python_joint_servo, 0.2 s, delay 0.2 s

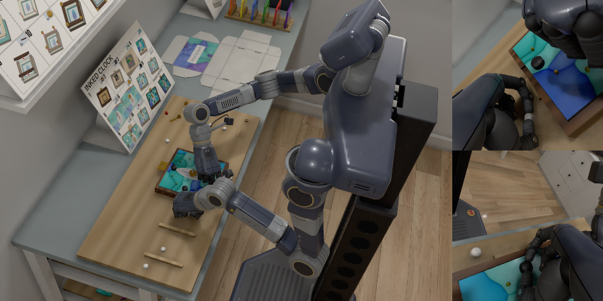R joints 24 52 -80 79 87 -84 -80, 380 -1 52, 0 1 -100, -64 77 0, 5, tips 16 33 105, 21 61 108, 7 45 63, -10 43 56, -22 42 51. L joints -9 -8 -2 112 -1 -67 1, 410 131 21, 0 0 -100, -98 18 0, 1, tips 17 -34 106, 25 -56 107, 7 -44 70, -10 -40 61, -21 -40 56. Torso joints 608. Base. Camera 95 982 1330, 16 -65 -74, -95 -30 6
right.servo_j([0.415, 0.906, -1.389, 1.378, 1.520, -1.464, -1.403])
right.gripper.move(0.005)
right.move_thumb(0.016, 0.033, 0.105)
right.move_index(0.021, 0.061, 0.108)
right.move_middle(0.007, 0.045, 0.063)
right.move_ring(-0.010, 0.043, 0.056)
right.move_little(-0.022, 0.042, 0.051)
left.servo_j([-0.157, -0.137, -0.038, 1.962, -0.019, -1.178, 0.017])
left.gripper.move(0.001)
left.move_thumb(0.017, -0.034, 0.106)
left.move_index(0.025, -0.056, 0.107)
left.move_middle(0.007, -0.044, 0.070)
left.move_ring(-0.010, -0.040, 0.061)
left.move_little(-0.021, -0.040, 0.056)
torso.move(0.608)
base.move(0.000, 0.000, 0.000)

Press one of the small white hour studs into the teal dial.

right.servo_j([0.418, 0.908, -1.387, 1.389, 1.519, -1.469, -1.394])
right.gripper.move(0.014)
right.move_thumb(0.016, 0.026, 0.106)
right.move_index(0.019, 0.068, 0.108)
right.move_middle(0.007, 0.044, 0.068)
right.move_ring(-0.010, 0.043, 0.059)
right.move_little(-0.022, 0.040, 0.055)
left.servo_j([-0.174, -0.038, -0.062, 2.037, -0.052, -1.353, 0.069])
left.gripper.move(0.000)
left.move_thumb(0.019, -0.039, 0.104)
left.move_index(0.020, -0.050, 0.104)
left.move_middle(0.007, -0.044, 0.065)
left.move_ring(-0.009, -0.041, 0.057)
left.move_little(-0.021, -0.041, 0.052)
